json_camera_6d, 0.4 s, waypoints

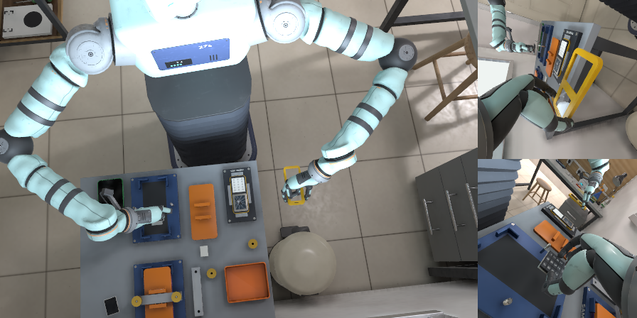R -235 156 1113, 0 16 99, 99 -11 2, 19, tips 14 18 91, 14 61 92, 5 37 53. L 163 111 1114, 5 70 71, 99 -10 3, 28, tips 12 -12 104, 12 -67 105, 5 -38 52. Camera 1179, 0 -26 -97
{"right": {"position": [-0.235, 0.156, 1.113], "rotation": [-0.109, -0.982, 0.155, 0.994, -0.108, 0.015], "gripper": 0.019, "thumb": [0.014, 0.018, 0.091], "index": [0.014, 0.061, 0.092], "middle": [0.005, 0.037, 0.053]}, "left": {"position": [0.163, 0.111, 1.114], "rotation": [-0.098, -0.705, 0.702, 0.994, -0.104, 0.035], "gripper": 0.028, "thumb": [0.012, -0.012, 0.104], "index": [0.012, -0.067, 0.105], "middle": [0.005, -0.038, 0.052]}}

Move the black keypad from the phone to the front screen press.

{"right": {"position": [-0.250, 0.171, 1.147], "rotation": [-0.109, -0.984, 0.139, 0.994, -0.107, 0.022], "gripper": 0.004, "thumb": [0.014, 0.026, 0.088], "index": [0.015, 0.052, 0.088], "middle": [0.005, 0.037, 0.053]}, "left": {"position": [0.163, 0.112, 1.114], "rotation": [-0.098, -0.706, 0.702, 0.994, -0.104, 0.035], "gripper": 0.014, "thumb": [0.013, -0.035, 0.100], "index": [0.015, -0.044, 0.100], "middle": [0.005, -0.038, 0.052]}}
